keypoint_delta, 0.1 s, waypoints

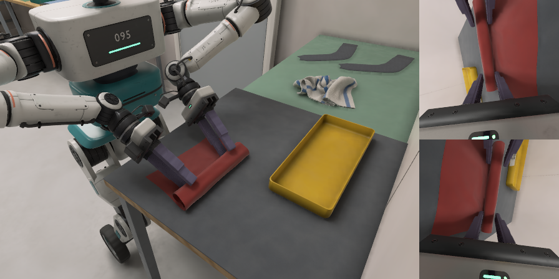R -68 481 448, 72 57 -40, 44 -82 -37, 34. L 31 481 566, 52 57 -64, -44 82 37, 34. Base. Camera 514, -2 62 78, 100 3 0

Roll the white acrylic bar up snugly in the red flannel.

R494497506501497497497504500 L493498505503496499499503502 B500500500
